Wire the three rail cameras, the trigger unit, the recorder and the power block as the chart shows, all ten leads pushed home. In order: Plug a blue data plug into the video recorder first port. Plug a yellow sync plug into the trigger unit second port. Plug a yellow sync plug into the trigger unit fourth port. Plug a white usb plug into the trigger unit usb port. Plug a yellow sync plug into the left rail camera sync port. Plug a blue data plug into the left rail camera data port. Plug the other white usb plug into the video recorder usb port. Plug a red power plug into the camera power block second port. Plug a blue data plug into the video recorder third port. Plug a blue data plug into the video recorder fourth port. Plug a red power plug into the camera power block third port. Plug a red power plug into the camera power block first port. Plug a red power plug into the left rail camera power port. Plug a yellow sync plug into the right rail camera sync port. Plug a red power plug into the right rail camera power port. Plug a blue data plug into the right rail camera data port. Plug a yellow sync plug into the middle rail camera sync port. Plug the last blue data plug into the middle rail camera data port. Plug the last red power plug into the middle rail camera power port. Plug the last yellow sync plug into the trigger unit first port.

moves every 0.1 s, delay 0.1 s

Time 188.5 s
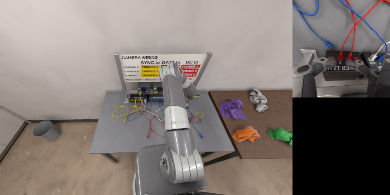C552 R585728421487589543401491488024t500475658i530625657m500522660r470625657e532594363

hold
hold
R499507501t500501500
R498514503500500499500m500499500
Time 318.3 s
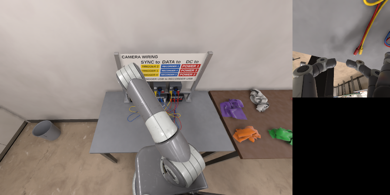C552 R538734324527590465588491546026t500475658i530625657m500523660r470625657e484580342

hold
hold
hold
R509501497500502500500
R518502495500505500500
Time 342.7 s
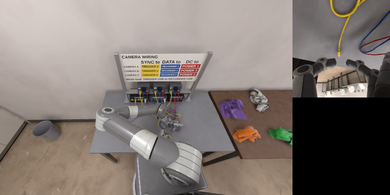C552 R552734339539586466579488560026t500474658i530625657m500523661r470625657e451627318

R500516499
R499518499500501500500t500505500
R499517500t500504500m500494500e502512501
R500514500t500503500m500494500
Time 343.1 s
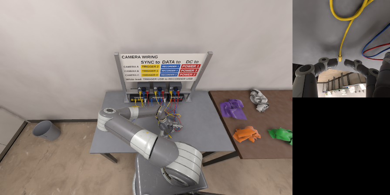C552 R551742338539586465580488559015t500479658i530625657m500517661r470625657e452632319

R500510500t500503500
R500505500t500504499m500494499
Rt500504500m500494500
Rt500504500
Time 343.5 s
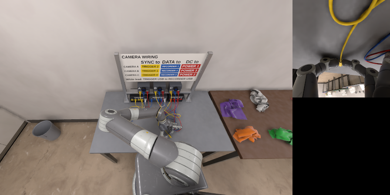C552 R551744338538586466580488559005t500483658i530625657m500511660r470625657e452633319

Rt500502499m500495497
Rt500510494i500496503m500483489r500496503
Rt500517489i500493506m500473480r500493506
Rt500519488i500492507m500470477r500492506
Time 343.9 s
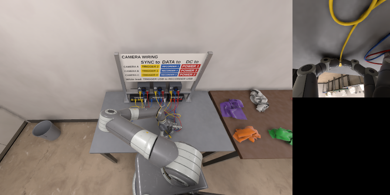C552 R551744338538586466580488559004t500483658i530622660m500511661r470621660e452633319

Ri500492506r500492506
Rt500519487i500492506r500492506
Rt500520487i500492506m500469477r500492505
Ri500492505r500492505
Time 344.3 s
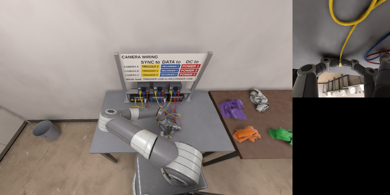C552 R551744338538586466580488559004t500483658i530615665m500510661r470612667e452633319

Ri500510492r500511491
Ri500515487
R501501500500500501500
Ri500510490r500508494
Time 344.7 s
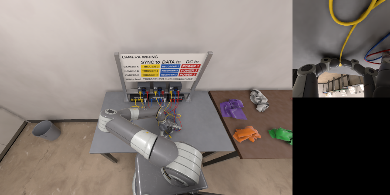C552 R551744338538586466580488559004t500483659i530626656m500510661r470621659e453633319

Ri500502498r500505496
Ri500498501
Ri500498502
hold
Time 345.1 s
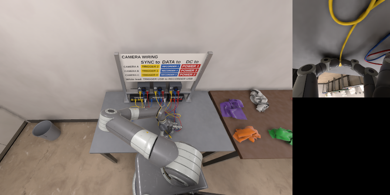C552 R551744338538586466580488559004t500483659i530624658m500510661r470624657e453633319

hold
hold
R498492500500502500500
R496482501500506500500
R490469503500512500500
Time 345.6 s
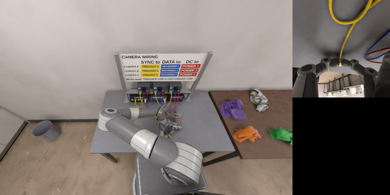C552 R550740338536586465582488555004t500483659i530625657m500510661r470624658e453629320

R483463505499519501500e505465512
R476469507499525502500
R471479508499529502500
R468487508499530502500
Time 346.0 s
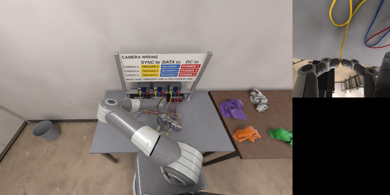C552 R540728341520587454597490523004t500483659i530625657m500510661r470624658e457614327

R466492507499531502500e518475519
R466494507499531502500
R467494507500531502500
R467493507500531503500
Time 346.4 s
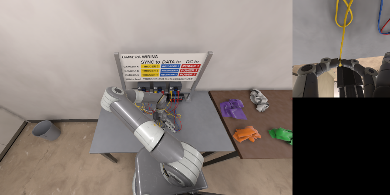C552 R524724344496587451597491476004t500483659i530625657m500510661r470624658e464602333

R466493506501531503500
R466494507501531502500e513477505
R466494507501531502500
R466495508501531502500
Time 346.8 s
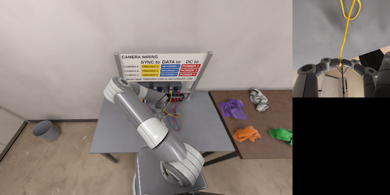C552 R509721347472587460575494434004t500483659i530625657m500510661r470624658e470591336

R466496509502530502500
R465496511502530502500
R463497513502531501500
R463498514502531501500e499482488
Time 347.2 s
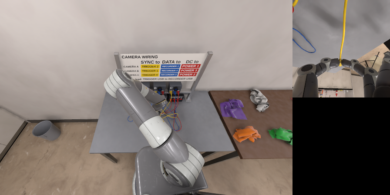C552 R492720353456587480537497407004t500483659i530625657m500510661r470624658e473580333

R463499516502530501500e496484486
R463500518502530501500e495485484
R462500520502530500500e492487481
R461501522502531500500e489489479
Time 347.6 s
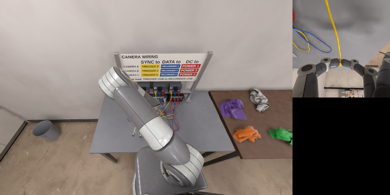C552 R476720361452587504491499400004t500483659i530625657m500510661r470624658e471574326

R461502522502531500500
R464503523502530499500
R468503524502530499500
R475505525502530499500
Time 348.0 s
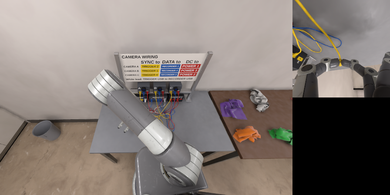C552 R460721372460588527446501416004t500483659i530625657m500510661r470624658e466571317

R483506526502530498500
R492508527502531498500
R499509528502531498500
R505510529502530498500
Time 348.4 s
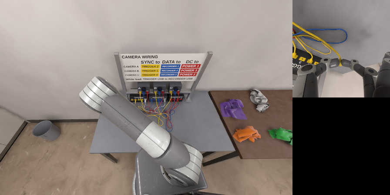C552 R456724385479588543414504450004t500483659i530625657m500509661r470624658e460575313

R509511531501530498500
R511513534501528498500
R510515537501524498500
R508515536501516498500
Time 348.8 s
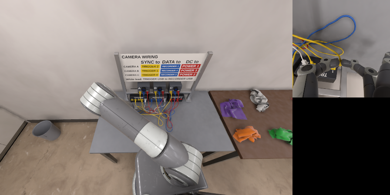C552 R461730400501587548401506490004t500483659i530625657m500509661r470624658e458584317

R505514531500509499500
R503510523500504500500
R501507516
R500503508501500500500
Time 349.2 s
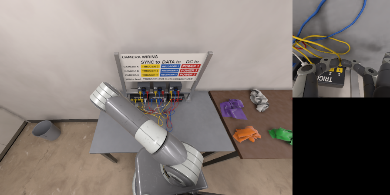C552 R462735411506588548400507499004t500483660i530625657m500509661r470624658e460591324

hold
hold
hold
hold
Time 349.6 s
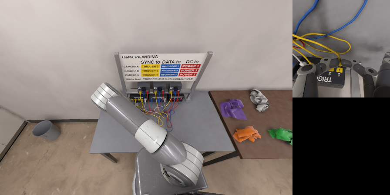C552 R463735411506587549400507499004t500483660i530625657m500509661r470624658e460591324

hold
R500500500
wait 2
R500499508500502500500
R500499515501504500500
R500499516
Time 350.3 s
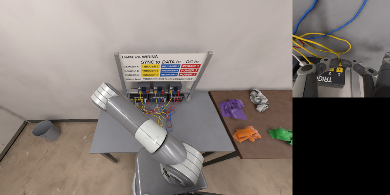C552 R463735414507587549400507501003t500483660i530625657m500509661r470624658e461593326

R500499514500501500500
R499499511
R500500509
R500500505
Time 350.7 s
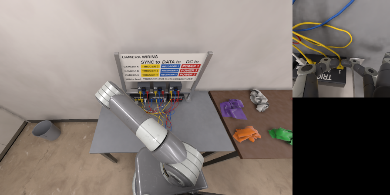C552 R462735419508587549400507503004t500483660i530625657m500509661r470624658e463594329

R500500503
hold
hold
R500500504
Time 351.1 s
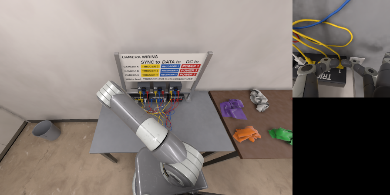C552 R463735420508587549400507503004t500483660i530625657m500509661r470624658e463594330

R500500506
R500500507
R500500509
R500500511
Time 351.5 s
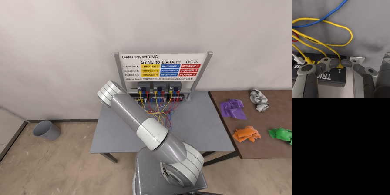C552 R462735421508587549400507503003t500483660i530625657m500509661r470624658e464594331

R500500512501500500500
R500500509
hold
hold
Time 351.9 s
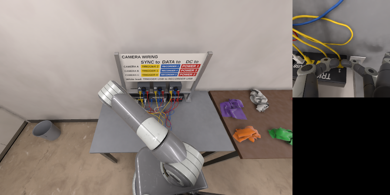C552 R463735423508587549400508504004t500483659i530625657m500509661r470624658e464595332

R500500504t500511494m500483490r500502498
R500500501t500500501i500501500m500499500r500501500
R500500500t500498500m500501500
R501500499t500497500m500503500
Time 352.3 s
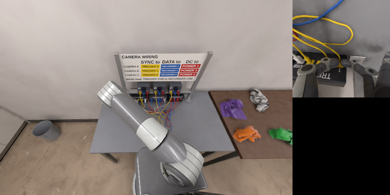C552 R462735422508587549400507503004t500482660i530625657m500509661r470624658e463595330

R500497493t500496500i500500501m500505500r500499501
R499493484t500493499m500510500
R499484474t500487498i500500501m500517499r500501500
R499476466t500483500m500520499
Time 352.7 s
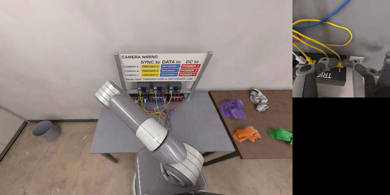C552 R462732417508587549400507503015t500477659i530625657m500516661r470623658e461590325

R499471460500499501500t500488500
R501469457
R504469457500499501500t500498500m500503500
R507468459501499502500r500502498
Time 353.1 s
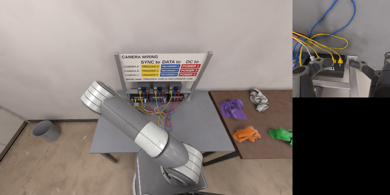C552 R462719399505587550400505502045t500464659i530624657m500533660r470623658e458574309

R513464464503501503500t500501499
R519461470505504503500
R521462476506505503500
R521465481506506503500
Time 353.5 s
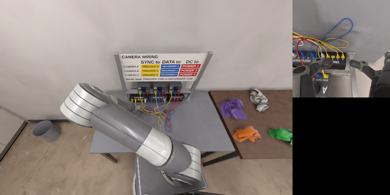C552 R468703384502584555400500504045t500465658i530624657m500533660r470623659e460561290

R519470485505506502500
R516476488504505501500
R511482491503503501500
R507487495503502500500
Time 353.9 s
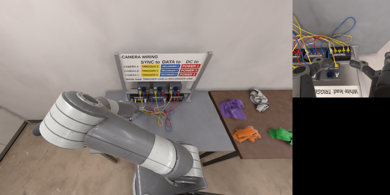C552 R476690377503580560401495511045t500465658i530624657m500533660r470623659e463554279

R505493498
hold
hold
hold
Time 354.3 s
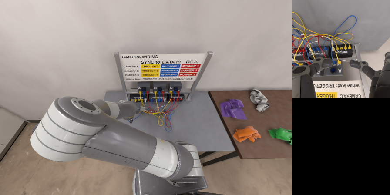C552 R478688376504579561401495513045t500465658i530624657m500533660r470623659e463554276

hold
hold
hold
hold
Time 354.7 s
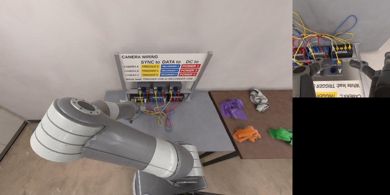C552 R478688376504579562401495513045t500465658i530624657m500533660r470623659e463554276

hold
hold
hold
hold
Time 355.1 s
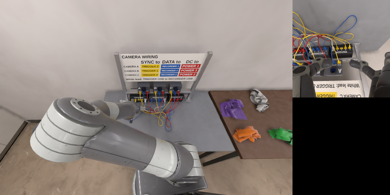C552 R478688376504579562401495513045t500465658i530624657m500533660r470623659e463554276

R500500500
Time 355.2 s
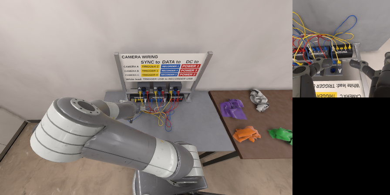C552 R478688376504579562401495513045t500465658i530624657m500533660r470623659e463554276

done
